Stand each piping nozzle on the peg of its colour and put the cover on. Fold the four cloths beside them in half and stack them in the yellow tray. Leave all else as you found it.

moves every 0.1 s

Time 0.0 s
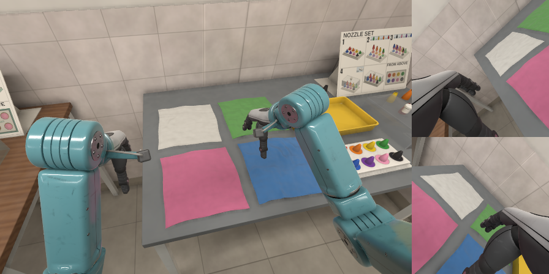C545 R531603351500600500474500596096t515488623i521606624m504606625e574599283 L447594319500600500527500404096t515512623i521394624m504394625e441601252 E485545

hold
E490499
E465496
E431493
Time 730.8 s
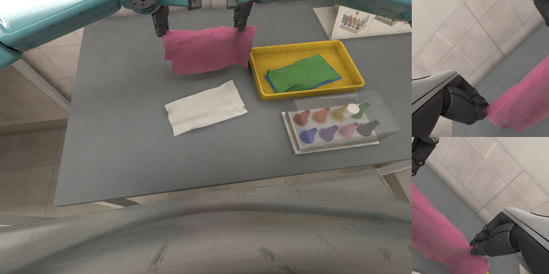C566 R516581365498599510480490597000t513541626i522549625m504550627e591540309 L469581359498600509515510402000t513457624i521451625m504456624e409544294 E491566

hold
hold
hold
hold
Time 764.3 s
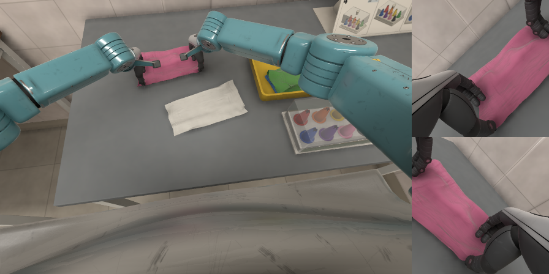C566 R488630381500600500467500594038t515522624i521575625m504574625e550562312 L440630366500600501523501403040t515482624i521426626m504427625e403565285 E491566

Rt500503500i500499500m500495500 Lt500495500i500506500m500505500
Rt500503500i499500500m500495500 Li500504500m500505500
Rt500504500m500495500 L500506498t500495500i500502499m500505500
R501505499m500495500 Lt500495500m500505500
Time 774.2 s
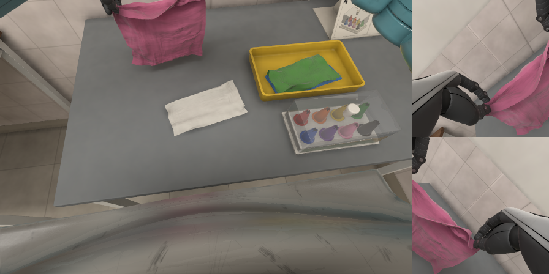C566 R492569376494598518469481593000t516553622i521566624m504561624e570539317 L442569363496598518523519404000t519454622i525442626m503456622e392541286 E491566

R516488490502501500500 L516487490502500501500
R519492488501502500500 L518492488i496522490
R520495488 L520494488501499500500
R520496488500501500500 L520495488
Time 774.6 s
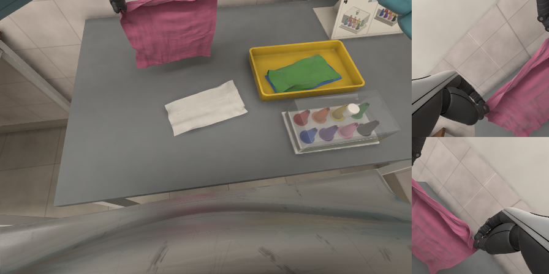C566 R500566371494598520471480593000t516553622i521566624m504561624e578538315 L450566358495598520524521405000t518452621i516440626m504457621e395540288 E491566

R520496488501501501500 L520496488m501504498
R520496488e522496492 L519496487500499501500e510495507
R520496488501501500500 L520496487501499501500
R521496488501502500500 L519496488
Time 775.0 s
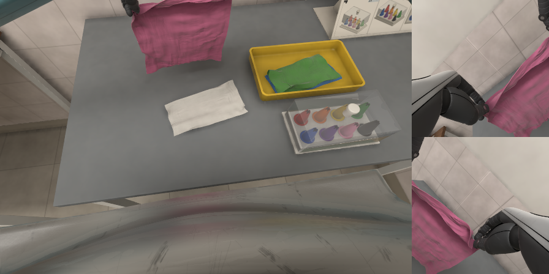C566 R508564367493597521472478593000t516553622i521566624m504561624e587537311 L457564353494598521524522405000t518452621i516440626m504458621e400539291 E491566

R521496488 L519496488
R520496488500501500500 L520496488501500500500
R520496488500501500500 L520496488
R518497489500502500500 L518496488501499500500
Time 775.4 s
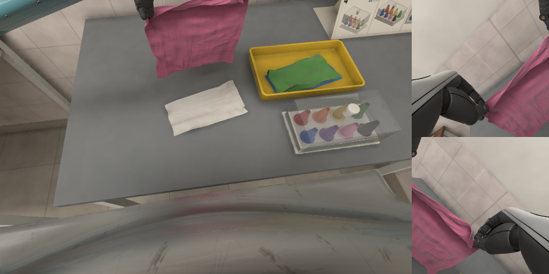C566 R517562361493597522474477594000t516554622i521566624m504560624e595537307 L466562348494597522524523406000t519452621i516440626m504458621e406538294 E491566

R516497491 L515497490
R512497493501501500500 L511498493
R508498495 L507498495
L503499497
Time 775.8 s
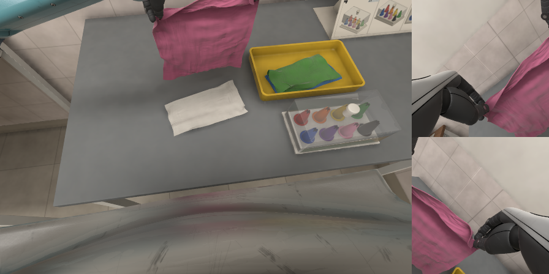C566 R522561358493597523476476594000t517554622i521567624m504560624e600536304 L471561344494597523525524406000t519452621i516440626m504458621e410538296 E491566

R501500500
hold
hold
L500500500
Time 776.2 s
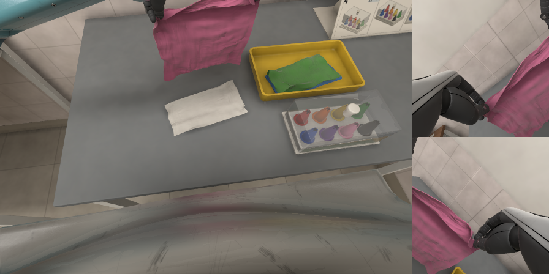C566 R522561358493597523476476594000t517554622i521567624m504560624e600536303 L471561344494597523525523406000t519452621i516440626m504458621e411538296 E491566

hold
hold
hold
hold
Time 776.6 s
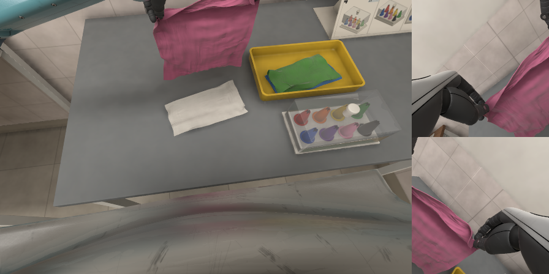C566 R522561358494597523476476594000t517554622i521567624m504560624e600536303 L471561344494597523525523406000t519452621i516440626m504458621e411538296 E491566

hold
hold
hold
hold
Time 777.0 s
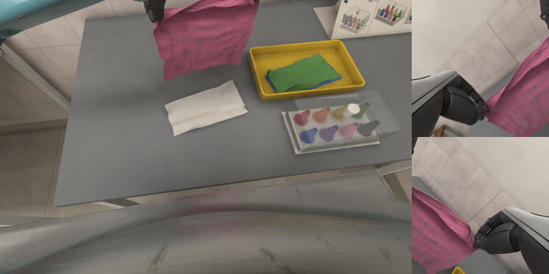C566 R522561358494597523476476594000t517554622i521567624m504560624e600536303 L471561344494597523525523406000t519452621i516440626m504458621e411538296 E491566

R495501498500499500500 L494501498e493492498
R488501497500498500500 L488502495500499501500e487487496
R480501495500497500500 L481502493500498500500e482491493
R476501495500497500500 L476503491500498500500e478493490
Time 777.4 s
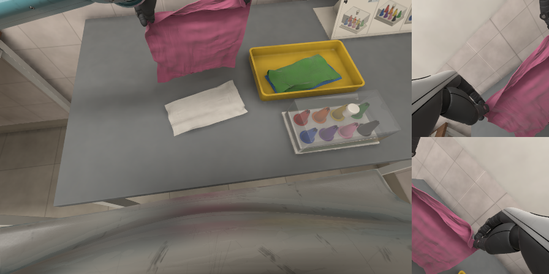C566 R516561357493597523472476593000t516554622i521567624m504560624e597537306 L465562342494597523527524407000t519452621i516440626m504458621e406535294 E491566

R474502494500497500500 L474504490500497500500e476491489
R474502494500496500500 L475504490e477494488
R474502494500496499500 L475505490500498500500e478500487
R474502494501496500500 L475504490500498500500
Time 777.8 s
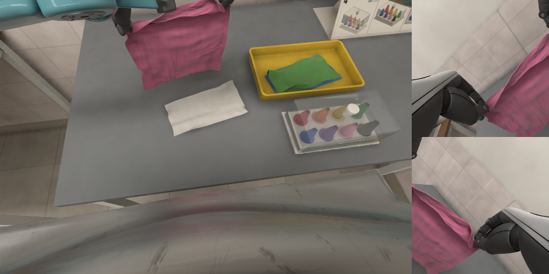C566 R505562354492597523467476591000t516554622i521566624m504560624e589537310 L455564338493597523530524408000t519452621i516440626m504458621e395533289 E491566

R474502494501496500500 L474504490500497500500
R474502494500496500500 L475504490500497501500
R474502494500497500500 L475504491500498501500
R474502494500497500500e480498508 L474504491500498500500
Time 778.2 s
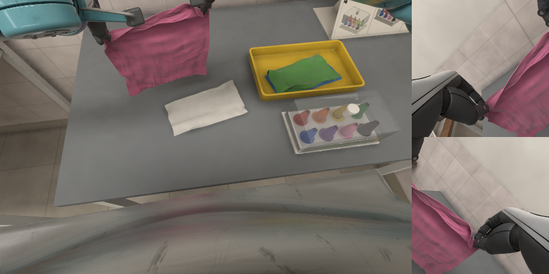C566 R493563351491597522463476590000t516554622i521566624m504560624e580538314 L444566334491597523533525409000t519452621i516440626m504458621e387535283 E491566

R474502493500496500500 L474504490500497500500
R474501493500496500500 L475505490e480499480
R474502494500496500500 L475504490500498500500
R474502494500496500500 L475504490500497500500
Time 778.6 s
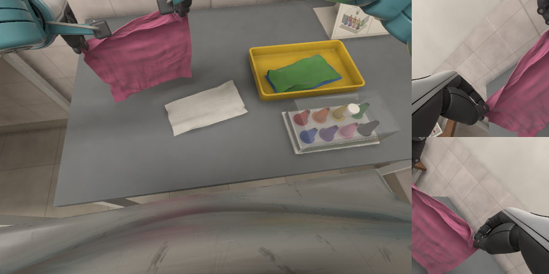C566 R482564349490597522457476587000t516554622i521566624m504560624e571538317 L433567329491597523536525410000t519452621i516440626m504458621e378535274 E491566

R474504494500495500500 L475505490500497501500
R476506494500495500500 L477508490500497501500
R481512493 L481513490499498500500
R486517493499499500500 L487519491
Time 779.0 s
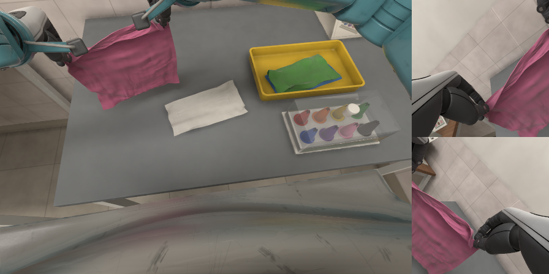C566 R473568346489597521453476585000t516554622i521566624m504560624e563539318 L424572325490597522539524411000t519452621i516440626m504458621e372536265 E491566

R493520495 L493521494499500499500
R499520496499500499500e500507499 L499520496498500499500
R502515497499500499500 L501516497
R502510498 L502510498
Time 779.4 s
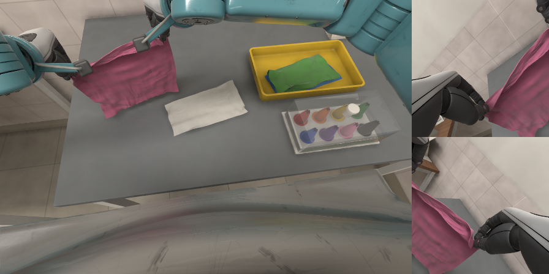C566 R472574344490598519453478585000t516554622i521566624m504560624e562543318 L423579323491597520539522411000t519452621i516440626m504458621e370540261 E491566

R501506499 L501506498
hold
R500500500
hold
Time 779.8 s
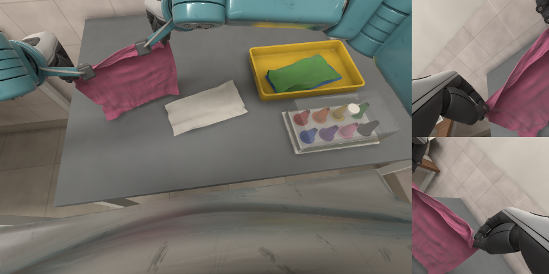C566 R472576344490598519453478585000t516554622i521566624m504560624e562544317 L424580323491597520539522411000t519452621i516440626m504458621e370541261 E491566

hold
hold
L499499500
hold
L499500500
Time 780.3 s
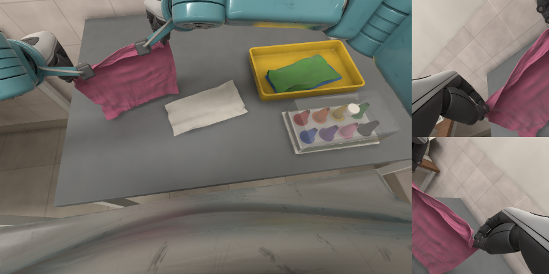C566 R472576344490598519453478585000t516554622i521567624m504561624e562544317 L423580323491597520539522411000t519452621i516440626m504458621e370541261 E491566

hold
hold
hold
hold
R500503502 L499503502
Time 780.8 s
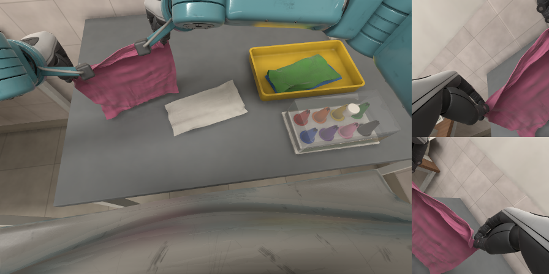C566 R472576344490598519453478585000t516554622i521567624m504561624e562544318 L423580323491597520539522411000t519452621i516440626m504458621e370541261 E491566

R499507505499500500500 L498507505499500500500
R497511507 L497510507
R496512509499500499500 L496512508499500499500e500501499
R496513510 L495513510499500499500e500501499
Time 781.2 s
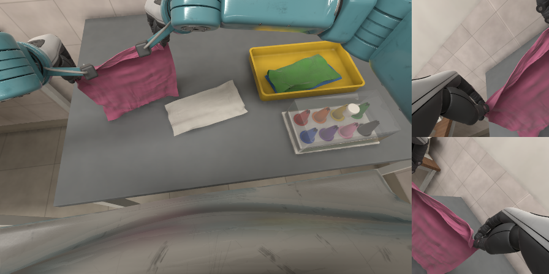C566 R471580346490598518452480586000t516554622i521567624m504561624e561546317 L422584325491598519539521410000t519452621i516440626m504458621e370542261 E491566

R496512510499500499500 L495512511e500502500
R495511511 L495512511499500500500
R495511512 L495511512
R495510513499500500500 L494510512
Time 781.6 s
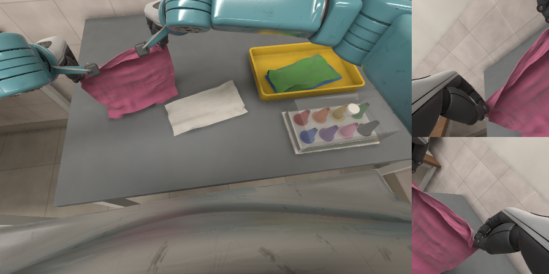C566 R469585351491598517452481586000t516554622i521567624m504561624e558547317 L420589330491598518539520410000t519452621i516440626m504458621e371543262 E491566

R495510513 L494510512499500499500
R495510512 L494510512
R495510512 L495510513
R495510513500500499500 L495510512
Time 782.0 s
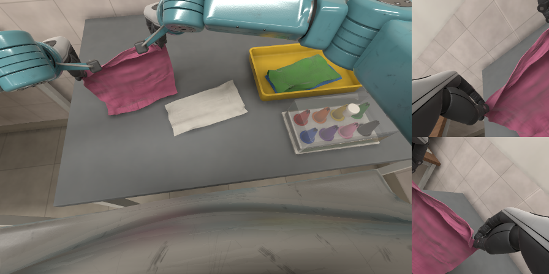C566 R466589356491598516452482586000t516554622i521567624m504561624e555549317 L418594336492598516539518410000t519452621i516440626m504458621e371544262 E491566

R495511512 L495510512500500500500
R495511511 L494511512
R495511512499500500500 L495511512499500500500
R495511512 L495511511
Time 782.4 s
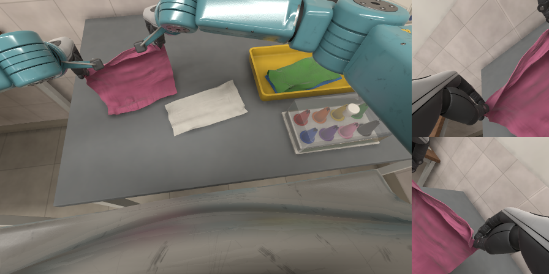C566 R464594362492599515452483586000t516554622i521567624m504561624e552551316 L416598341492598516539517410000t519452621i516440626m504458621e373546264 E491566

R495511512e492500499 L495511511
R495511511 L494511511
R496510512500500500500 L495511511500500499500
R496512511 L495512512
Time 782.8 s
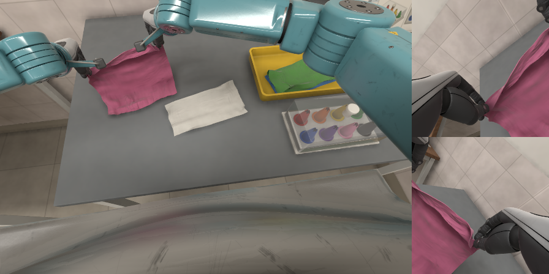C566 R462598366492599514452484586000t516554622i521567624m504561624e548552316 L414602345493599515539517410000t519452621i516440626m504458621e374548265 E491566

R495512512 L495511512
R495511512 L495511511
R495511511 L495511511500500500500
R496511511500500500500 L495512511e505501506
